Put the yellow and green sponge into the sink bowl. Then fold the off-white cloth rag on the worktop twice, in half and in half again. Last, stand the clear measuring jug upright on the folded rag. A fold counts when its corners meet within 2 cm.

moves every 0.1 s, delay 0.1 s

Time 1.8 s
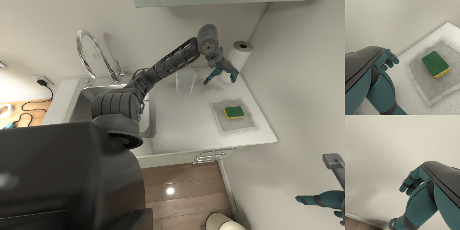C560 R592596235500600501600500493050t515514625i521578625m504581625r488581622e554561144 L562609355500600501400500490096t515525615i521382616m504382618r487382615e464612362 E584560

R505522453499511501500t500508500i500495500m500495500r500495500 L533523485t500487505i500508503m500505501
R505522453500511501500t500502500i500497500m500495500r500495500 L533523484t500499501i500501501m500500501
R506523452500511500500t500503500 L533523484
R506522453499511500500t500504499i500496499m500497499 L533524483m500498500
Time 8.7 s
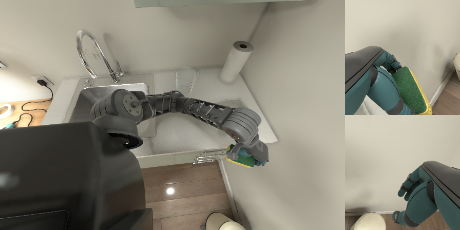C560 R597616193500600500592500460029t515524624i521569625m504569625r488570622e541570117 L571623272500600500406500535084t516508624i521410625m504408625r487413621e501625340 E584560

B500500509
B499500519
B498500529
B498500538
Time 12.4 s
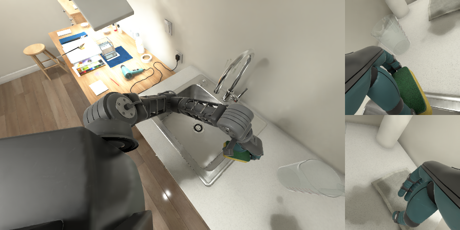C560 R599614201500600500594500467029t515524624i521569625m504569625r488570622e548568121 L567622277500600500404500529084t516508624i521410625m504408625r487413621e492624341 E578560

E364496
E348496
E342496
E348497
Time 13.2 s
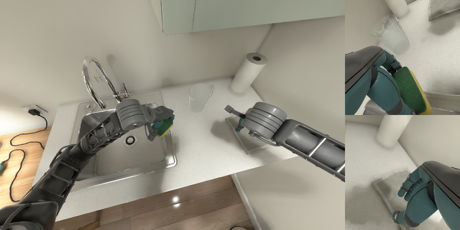C558 R572612309500600500571500570029t515524624i521569625m504569625r488570622e622566229 L490620314500600500432500426084t516508624i521410625m504408625r487413621e400622274 E512558

hold
hold
hold
hold
hold
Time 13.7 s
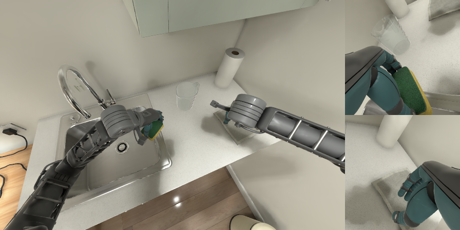C559 R563616315500600500561500579029t515524624i521569625m504569625r488570622e623570242 L481624309500600500443500418084t516508624i521410625m504408625r487413621e398625258 E508558

hold
L490502499500501500500
L479505499
L464508498500502500500
L455511497500503500500
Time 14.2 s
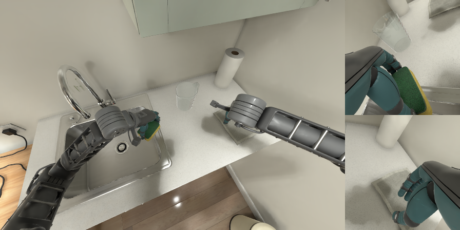C558 R557611317500600500560500580029t515524624i521569625m504569625r488570622e618565245 L467621310500600501442500418084t516508624i521409625m504408625r487413621e384620252 E508558

L449514497499504500500
L449518497499504500500
L454526497e468485454
L462536497500502500500e478491456
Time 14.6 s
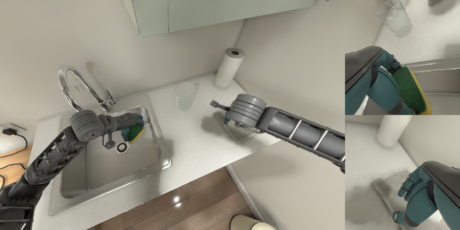C559 R563616315500600500561500579029t515524624i521569625m504569625r488570622e623570242 L454631307500600500437500422084t516508624i521409625m504408625r487413621e376619238 E508558

L475545498
L485551499500501501500
L494554499
L499555499
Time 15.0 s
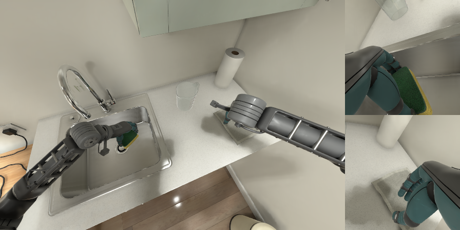C559 R563616315500600500561500579029t515524624i521569625m504569625r488570622e623570242 L445653306500600500436500423084t516508624i521409625m504408625r487413621e371619221 E508558

L501555499
L500554500
L500550500
L500545499
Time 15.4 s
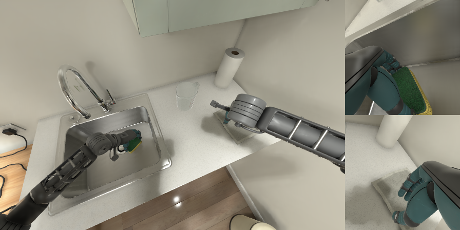C559 R563616315500600500561500579029t515524624i521569625m504569625r488570622e623570242 L445673307500600500436499423084t516508624i521409625m504408625r487413621e374623217 E508558

L501537499
L500529499
L500522500
L500517500
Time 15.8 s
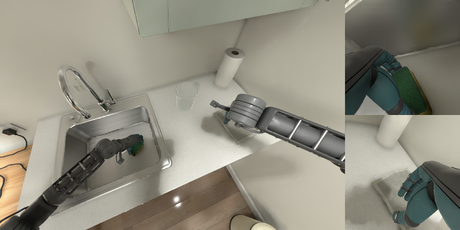C559 R563616315500600500561500579029t515524624i521569625m504569625r488570622e623570242 L445689306500600500436499423084t516508624i521409625m504408625r487413621e378628215 E508558

L500509500
L500503500
hold
hold
hold
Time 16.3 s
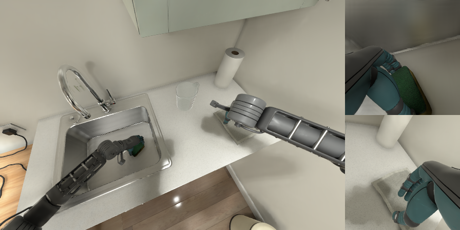C559 R563616315500600500561500579029t515524624i521569625m504569625r488570622e623570242 L445692306500600500436500423084t516508624i521409625m504408625r487413621e379629215 E508558

Lt499499500i500497500m500496500r500496501
Lt499503499i500489499m500489500r500486501
Lt499506498i500484498m500484499r500480499
Lt500506498i500487498r500483498
Lt500504499r500491498
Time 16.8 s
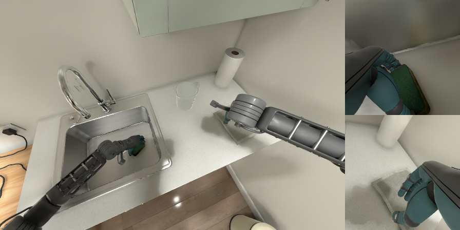C559 R563616315500600500561500579029t515524624i521569625m504569625r488570622e623570242 L445692306500600500436500423096t515513622i521393624m504393624r487393621e379629215 E508558

hold
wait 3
L500498501
L500490501e499499499
L500480501e496496500
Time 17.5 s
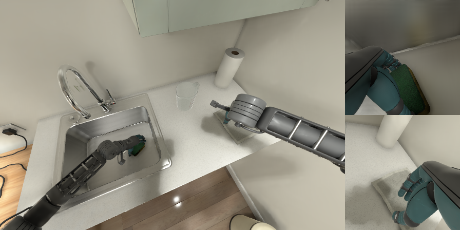C559 R563616315500600500561500579029t515524624i521569625m504569625r488570622e623570242 L445691306500600500436500423096t515515622i521391623m504391624r487390620e379629215 E508558

L500467500e492491502
L499456500e489488504
L500450501
L500448501
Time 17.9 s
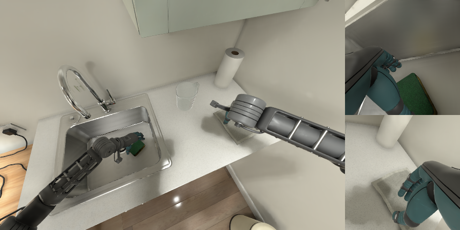C558 R557612317500600500560500580029t515524624i521569625m504569625r488570622e618565245 L439672308499600500437500423096t515515622i521391623m504391624r487390620e369620217 E508558

L500447501
L500447500
L501447500
L503447501500501499500
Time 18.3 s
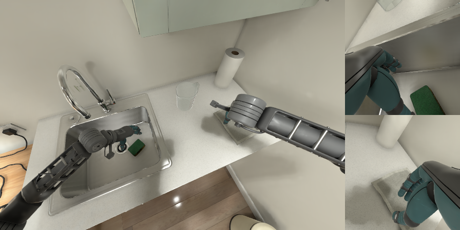C558 R557611317500600500560500580029t515524624i521569625m504569625r488570622e618565245 L439649308499600500437500423096t515515622i521391623m504391624r487390620e365614222 E508558

L510449501500504499500
L519453500500508500500
L530460500500512500500
L538469499500515500500
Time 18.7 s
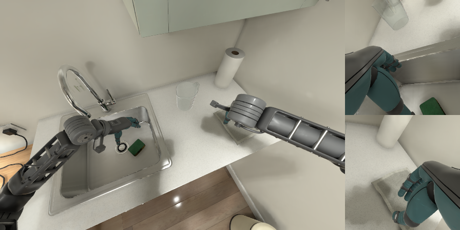C558 R557611317500600500560500580029t515524624i521569625m504569625r488570622e618565245 L444629308500600500431500428096t515515622i521391623m504391624r487390620e366610235 E508558

L542478499500516500500
L540484499499516500500
L532489499499513499500
L522493499500509499500
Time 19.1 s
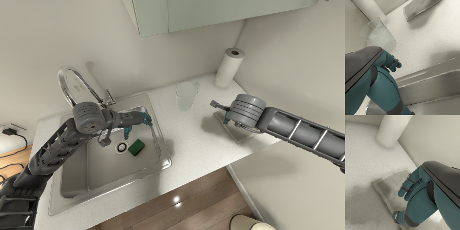C558 R557611317500600500560500580029t515524624i521569625m504569625r488570622e618565245 L459620307499600500418499443096t515515622i521391623m504391624r487390620e374613248 E508558

L510497499
hold
hold
B501499499
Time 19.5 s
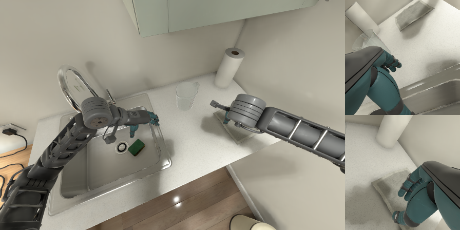C558 R557611317500600500560500580029t515524624i521569625m504569625r488570622e618565245 L465618307500600500414500450096t515515622i521391623m504391624r487390620e378614252 E508558

B504493490
L501500501 B511481473
B519467455
B525457442
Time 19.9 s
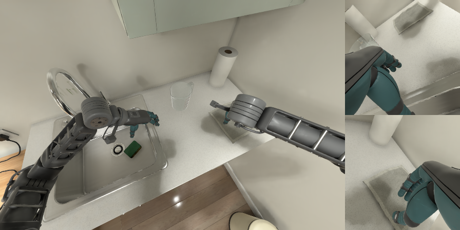C558 R568614316500600500562500578029t515524624i521569625m504569625r488570622e628568243 L476621308500600500412500452096t515515622i521391623m504391624r487390620e389616256 E508558

B529454436
B531458437
B529465446
B521475461
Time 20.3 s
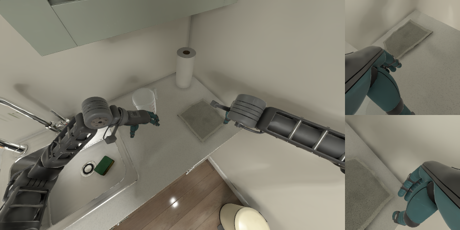C559 R571614316500600500562500578029t515524624i521569625m504569625r488570622e630569242 L478622308500600500413500451096t515515622i521391623m504391624r487390620e390617255 E508558

B511488480
hold
hold
hold
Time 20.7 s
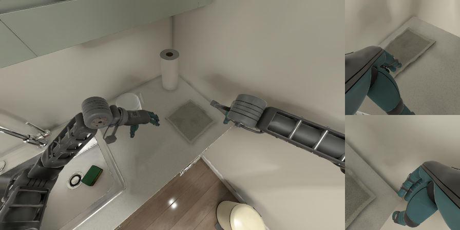C558 R562614316500600500561500579029t515524624i521569625m504569625r488570622e622568243 L469621307500600500413500451096t515515622i521391623m504391624r487390620e383617254 E508558

hold
hold
hold
hold
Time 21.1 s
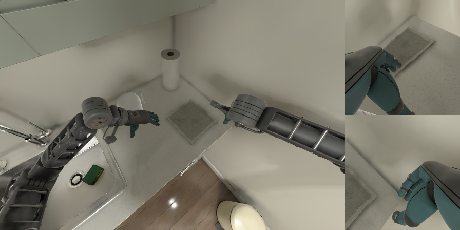C558 R562614316500600500561500579029t515524624i521569625m504569625r488570622e622568244 L470621308500600500413500451096t515515622i521391623m504391624r487390620e383617254 E508558

hold
hold
hold
R500501501 L508501507t500491502i500510502m500508501r500509501
R499503503 L516502515t500487502i500514502m500512501r500512501
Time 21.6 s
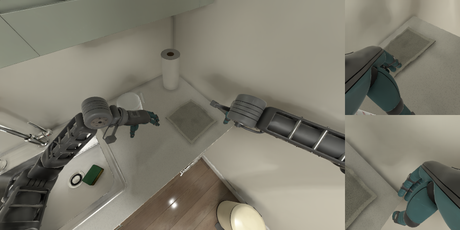C558 R563614316500600500561500579029t515524624i521569625m504569625r488570622e622568244 L470622308500600500413500451096t515515622i521391623m504391624r487390620e383617254 E508558

R499505506 L524503524t500489502i500510501r500511501
R498506507 L529504529i500512500m500513500r500513501
R497507507 L534505534t500487500i500513500m500513500r500513500
R498507507 L537506536t500488500i500512500m500512500r500512500
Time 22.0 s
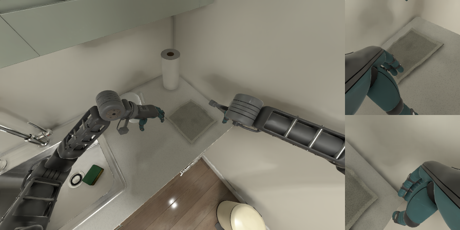C558 R562616319500600500561500579029t515524624i521569625m504569625r488570622e621569245 L481623318500600499413500451078t515502624i521410625m504408625r487408622e397619265 E508558

R498507507500501500500 L538506537t500489500i500512500m500512500r500512500
R498508507 L538506537501501500500t500489500i500512500m500512500r500512500
R497508508 L537505537t500489500i500511500m500512500r500512500
R498508508 L537505537t500490500i500505500m500505500r500505500
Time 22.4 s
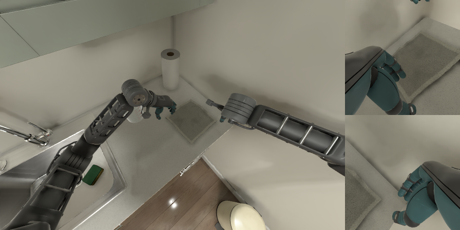C558 R561620322500600500562500578029t515524624i521569625m504569625r488570622e619570248 L497625334500600499413499451047t515486625i521426625m504424625r487424622e414616276 E508558

R498507507 L537506537t500491500i500503500m500505500r500505500
R498507507 L538506537t500499500i500503500m500501500
R497507507 L538506537t500495499i500506499m500504500
R497509509500501500500 L537506537t500499500i500501500m500501500
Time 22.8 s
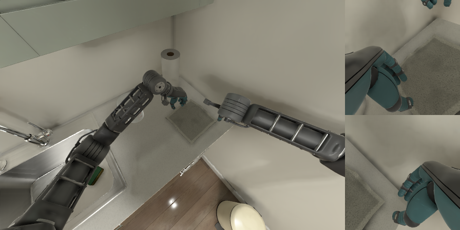C558 R560623325500600500562500578029t515524624i521569625m504569625r488570622e617572250 L513628349500600499413499452033t515478624i521431625m504429625r487430622e432610283 E508558

R497513512 L536506537t500494499i500501500m500501500
R495518516 L534507535t500499500i500497500
R495525517 L527513527i500498500
R495530514 L518520518501500500500
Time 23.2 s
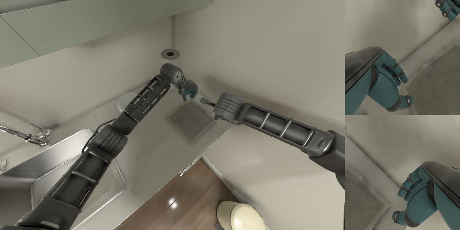C558 R559628330500600500563500578029t515524624i521569625m504569625r488570622e614574252 L526630362500600499413499452027t515474624i521432625m504431625r487430622e447601287 E508558

R497529508 L508523509t500501500e512490501
R499522503501501500500 L502520503e499496502
R500512500 L498512502
hold
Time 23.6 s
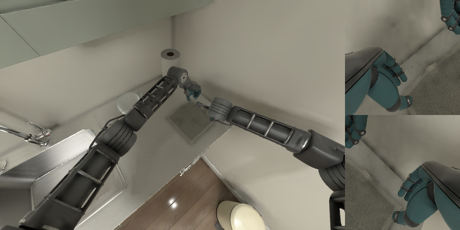C558 R557640334500600500563500577029t515524624i521569625m504569625r488570622e611579255 L531639367499600500413499452030t515475624i521431625m504431625r487430622e454596287 E508558

L501500500
hold
R500501501 L500501500
R501507501500499500500 L500507500
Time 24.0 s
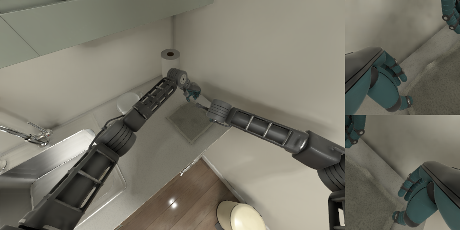C558 R557640334500600500563500577029t515524624i521569625m504569625r488570622e611579255 L531639367500600500413500451030t515475624i521431625m504431625r487430622e454596287 E508558

R502514501 L499514500
R502519501 L499519500500499500500
R501520501500499500500 L499520500e499502500
R500518501 L500517500e499499501
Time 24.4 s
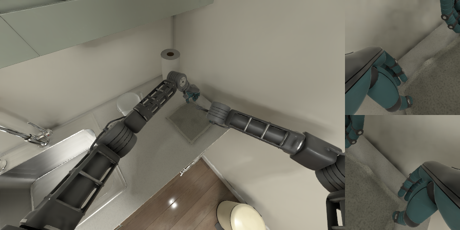C558 R558645334500600500563500578029t515524624i521569625m504569625r488570622e611581255 L531644367500600500413500451030t515475624i521431625m504431625r487430622e455598286 E508558

R500513500 L499512501e500499501
R500506500 L500507500
L500503500
hold
